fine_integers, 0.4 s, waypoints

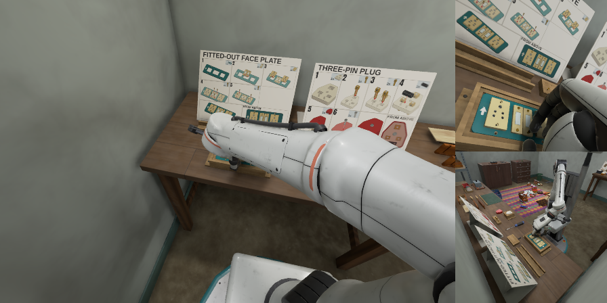R 458 209 47, 1 0 -100, 92 -39 1, 4, tips 24 48 155, 25 85 157, 9 61 104, -14 58 92, -30 56 84. Base. Camera 17 172 606, 65 13 -75, 20 -98 0
45789,20937,4700,26233,17279,151,362,2430,4845,15479,2523,8529,15683,893,6145,10394,-1390,5821,9207,-3049,5571,8384,0,0,0

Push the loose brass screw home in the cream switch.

45814,20903,3758,26236,17267,125,319,2443,4857,15480,2504,8531,15658,880,6213,10553,-1388,5714,9328,-3029,5607,8419,15,0,-1
